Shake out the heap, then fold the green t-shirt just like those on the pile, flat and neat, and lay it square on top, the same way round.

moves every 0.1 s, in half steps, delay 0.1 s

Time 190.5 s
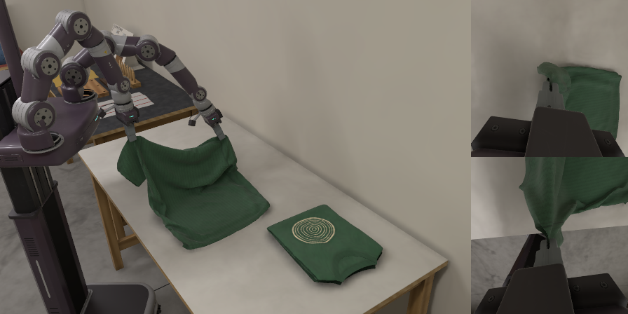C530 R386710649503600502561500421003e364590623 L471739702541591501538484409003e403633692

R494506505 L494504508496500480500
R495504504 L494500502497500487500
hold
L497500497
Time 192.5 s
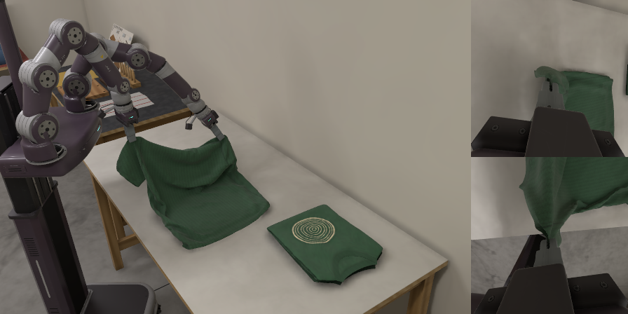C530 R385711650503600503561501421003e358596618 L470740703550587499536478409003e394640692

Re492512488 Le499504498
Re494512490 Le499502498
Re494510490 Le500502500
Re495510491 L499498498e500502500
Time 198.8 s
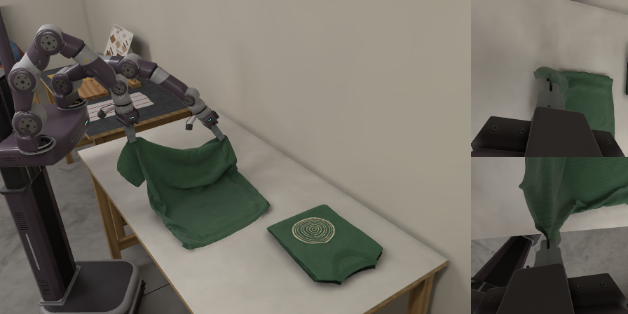C530 R385711650502600503561501421003e336604637 L470740703551586499536478409003e381656712

hold
hold
hold
hold
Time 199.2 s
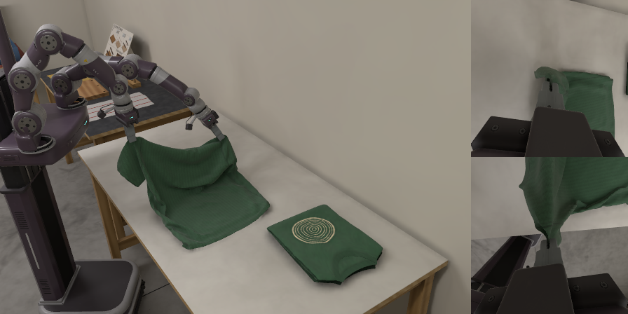C530 R385711650502600503561501421003e336604637 L470740703551586499536478409003e381657712

hold
hold
hold
hold
hold
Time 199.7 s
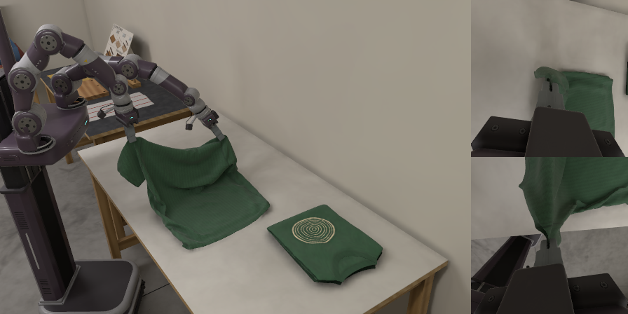C530 R385711650502600503561501421003e336604637 L470740703550586499536478409003e381657712

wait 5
R489512512e497514505 L488512516501500502500
R480528526500498500500 L475528532503502503500
R475532532498498501500 L470534539
R476532534 L475530538503502503500
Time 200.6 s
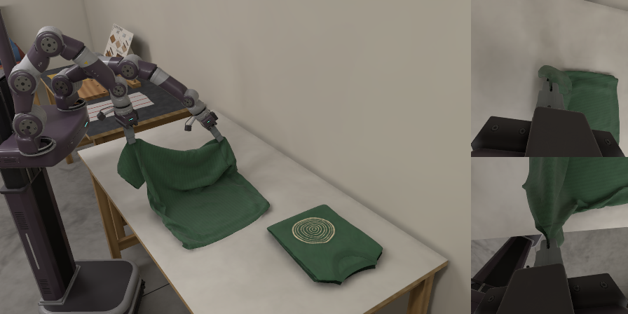C530 R383715653502600503562501421003e336607639 L467744707550587499535479409003e380657715

R475536532500498500500 L473536536
R475536532500498500500 L475536535503500503500
R474538531 L473536536504500505500
R475538532500498500500 L475536535504502505500
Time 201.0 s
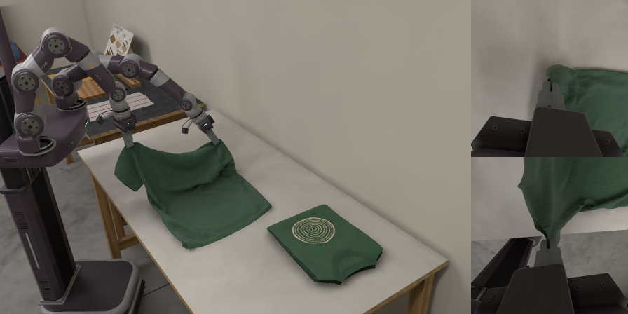C530 R378724661502600502563500422003e339610645 L462752715547588500535482408003e380659719

R474538534 L475536532503502503500
R475536535500498500500 L475536532503502503500
R475536532500498503500 L477536531503502503500
R475538532 L478536530503500503500
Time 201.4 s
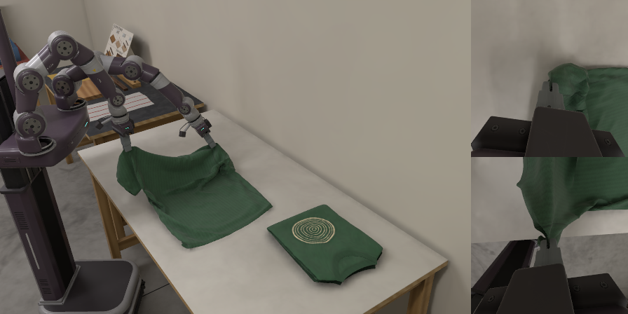C530 R373732668501600501564500423003e342615651 L457761723544590501534485407003e381663723

R475538532500498500500 L480534528504500505500
R475538532 L478536527504502505500
R475538532500498500500 L480534526503502503500
R475538532 L480536526503502503500
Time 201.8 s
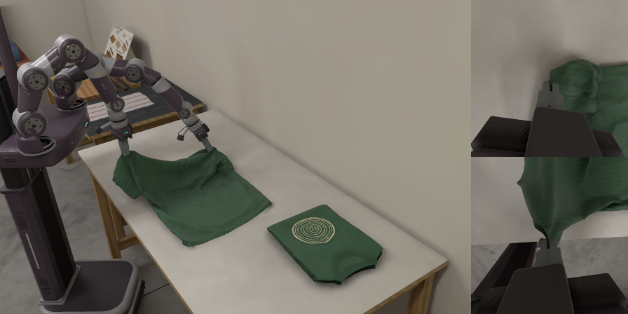C530 R368741675501600500564499424003e344621659 L453769729542591503533488407003e381667726

R478538533501496502500 L480536526503502503500
R478538533501494502500 L477538525502502506500
R477538531502494499500 L483532520502504506500
R477538531502494499500 L488522513503504503500
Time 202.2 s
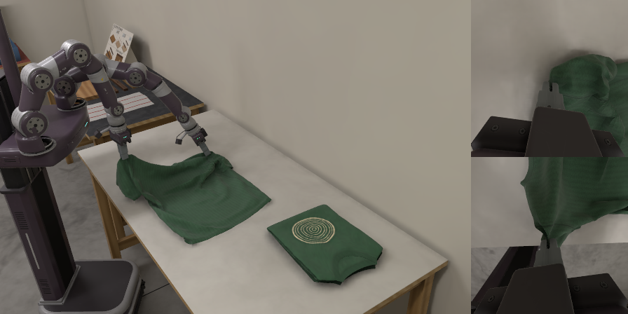C530 R363750683500600499567500426003e344628667 L449778735538592503532490406003e381673729

R477538531501494502500 L491510505501502502500
R477540531501494502500
R478540530502494499500 L499498498
R478540530502492499500
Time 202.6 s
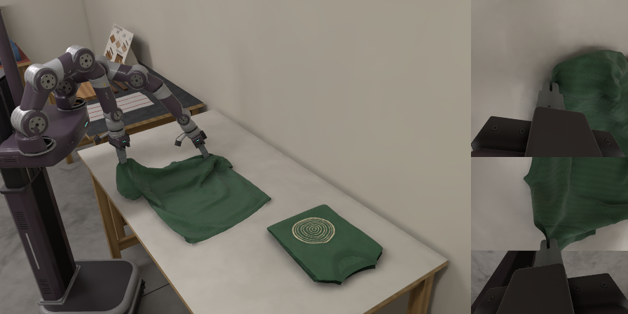C530 R359759690500600499570500429003e344636675 L448780736538593503530491405003e381674730

R478540530500492500500
R478542530502494499500
R478542530503494500500
R480540528501492502500
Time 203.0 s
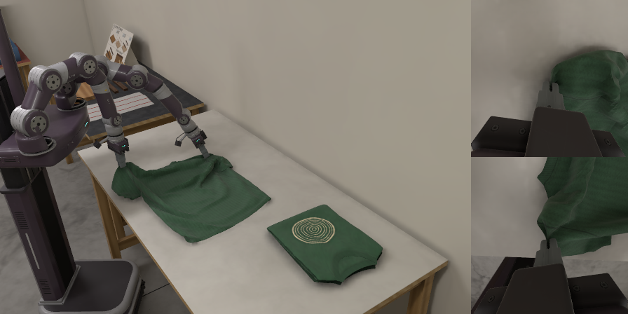C530 R354769697500600499574499433003e342645682 L448780736538593503530491405003e381674730

R481540530500492500500 L499500498
R481542530502492499500
R480542528502492499500
R481540527503492500500
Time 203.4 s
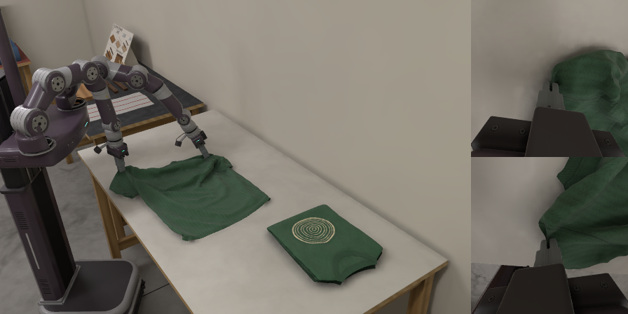C530 R350779704500600499578499438003e340655689 L449781736538593503531491405003e381675730

R488524516
hold
hold
R499498498500500500500
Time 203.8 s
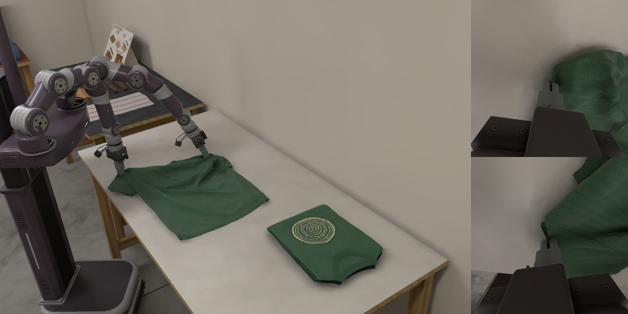C530 R349783706500600500579500439003e339658690 L449781736538593503530491405003e381675730

hold
hold
L492498512501498502500
L487498525501496502500
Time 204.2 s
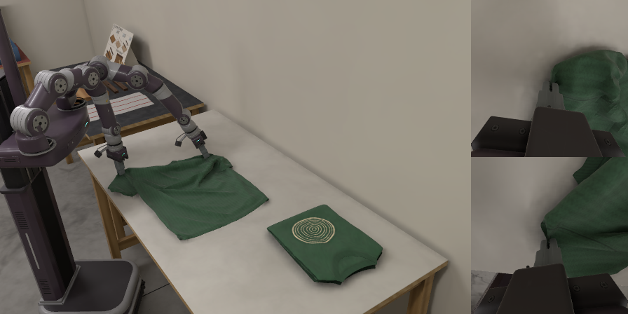C530 R349783706500600500579500439003e339658690 L448781736538593504531491405003e381675730

L487498530
L487498530502496499500
L487498530503494500500
L488496529501494502500
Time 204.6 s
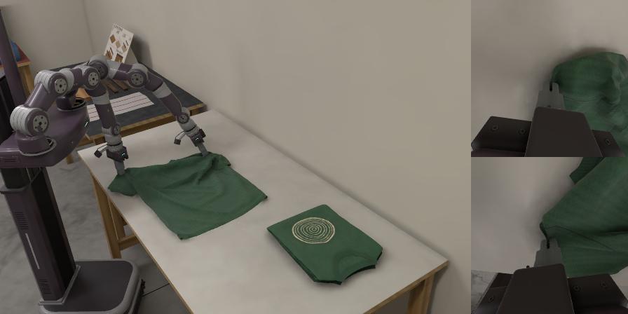C530 R349783706500600500579500439003e339658690 L446781744537593506534492406003e380674734

L488496532501494502500
L488498529
L492498518
hold
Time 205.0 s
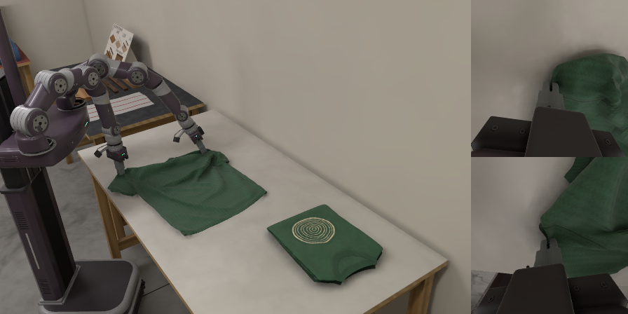C530 R349783706500600500579500439003e339658690 L444781749536593507536493407003e380673737

hold
hold
hold
hold
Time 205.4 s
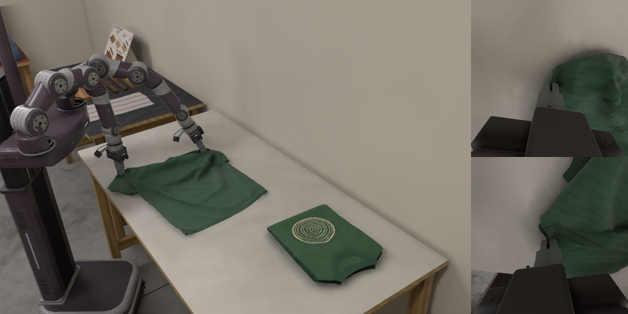C530 R349783706500600500579500439003e339658690 L444781750536593507536493407003e380673737

hold
R499498498500500500511
hold
R497498497500500500514
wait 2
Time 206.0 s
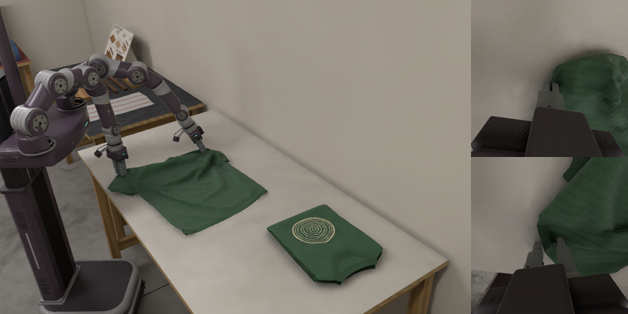C530 R349783706500600500579500439028e339658690 L444781750536593507536493407003e380673737

hold
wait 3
R498462501
R498426501502502499503
R502418499502510496500
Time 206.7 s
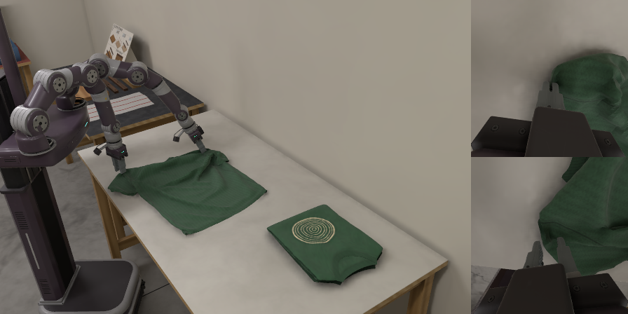C530 R349775707500600500579500439031e338651689 L444781750536593507536493407003e380673737

R508426491503522495500
R523432480503528495500
R537436470505530493500
R551440461503530492500
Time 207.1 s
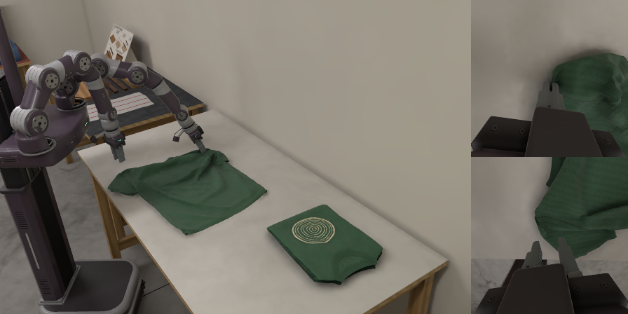C530 R355759702506600503564499423031e337637681 L444781750536593507536493407003e380673737

R557444456502528493504
R559450452502526493500
R560454450502524493505
R564456449503522495500
